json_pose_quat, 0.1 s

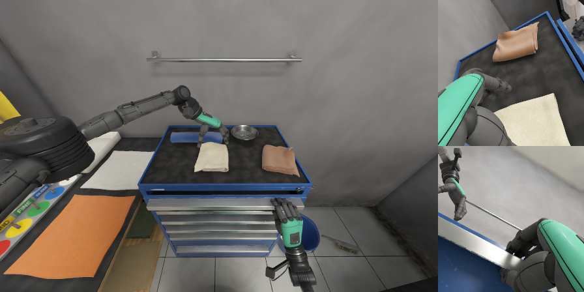R 405 -207 67, 98 22 -2, 1 1 100, 10, tips 15 36 123, 21 61 125, 4 61 125, -13 61 121, -28 61 109. L 586 24 221, -8 -2 -100, -25 97 0, 96, tips 15 11 123, 21 -104 125, 4 -104 125, -13 -105 122, -28 -103 103. Base. Head 0 36. Camera 101 0 580, 79 0 -61, 0 -100 0
{"right": {"position": [0.405, -0.207, 0.067], "rotation": [0.439, 0.445, 0.556, 0.547], "gripper": 0.010, "thumb": [0.015, 0.036, 0.123], "index": [0.021, 0.061, 0.125], "middle": [0.004, 0.061, 0.125], "ring": [-0.013, 0.061, 0.121], "little": [-0.028, 0.061, 0.109]}, "left": {"position": [0.586, 0.024, 0.221], "rotation": [0.040, 0.125, -0.991, 0.006], "gripper": 0.096, "thumb": [0.015, 0.011, 0.123], "index": [0.021, -0.104, 0.125], "middle": [0.004, -0.104, 0.125], "ring": [-0.013, -0.105, 0.122], "little": [-0.028, -0.103, 0.103]}, "base": [0.000, 0.000, 0.000], "head": [-0.001, 0.629]}

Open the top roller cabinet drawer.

{"right": {"position": [0.384, -0.207, 0.066], "rotation": [0.435, 0.448, 0.558, 0.545], "gripper": 0.000, "thumb": [0.018, 0.059, 0.114], "index": [0.021, 0.048, 0.120], "middle": [0.004, 0.054, 0.122], "ring": [-0.012, 0.058, 0.120], "little": [-0.027, 0.059, 0.109]}, "left": {"position": [0.585, 0.024, 0.222], "rotation": [0.039, 0.125, -0.991, 0.006]}, "head": [-0.003, 0.629]}
